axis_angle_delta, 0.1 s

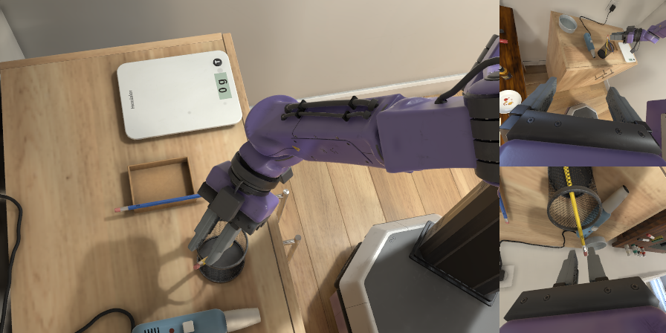R 414 -479 157, 70 -8 -71, 11 99 0, 22. L 480 36 321, 6 -77 -64, -90 -31 30, 94. Camera 612 -340 952, -39 -18 -90, -54 84 7

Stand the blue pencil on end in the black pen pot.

right position: -0.9 -0.1 0.6; rotation: 0.21 0.52 -0.83 1.8
left position: 0.0 0.0 0.0
